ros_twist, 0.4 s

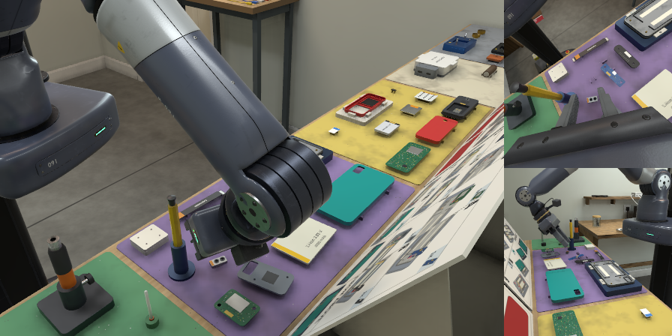R 500 -77 48, -52 36 -77, 61 79 -4, 38. Base. Camera 713 -456 449, -33 77 -55, 92 38 -1

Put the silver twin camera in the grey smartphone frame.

twist: {linear: {x: 0.001, y: 0.001, z: -0.002}, angular: {x: 0.05, y: 0.02, z: -0.09}}
gripper: {position: 0.038}
cmd_vel: {linear: {x: 0.000, y: 0.000}, angular: {z: 0.000}}
